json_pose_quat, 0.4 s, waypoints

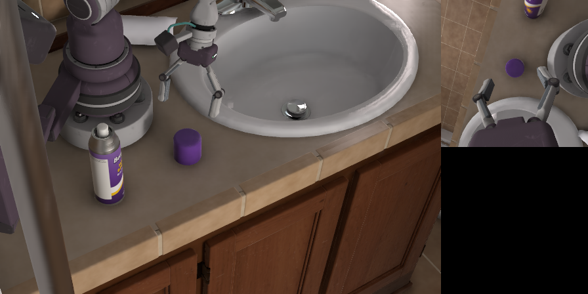R 162 -40 109, -6 -35 -94, -99 15 0, 74. Camera 361 -827 881, -12 67 -73, 97 23 5
{"arm": {"position": [0.162, -0.040, 0.109], "rotation": [0.136, 0.640, -0.747, 0.116], "gripper": 0.074}}

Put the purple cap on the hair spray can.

{"arm": {"position": [0.161, -0.030, 0.082], "rotation": [0.120, 0.733, -0.655, 0.137]}}
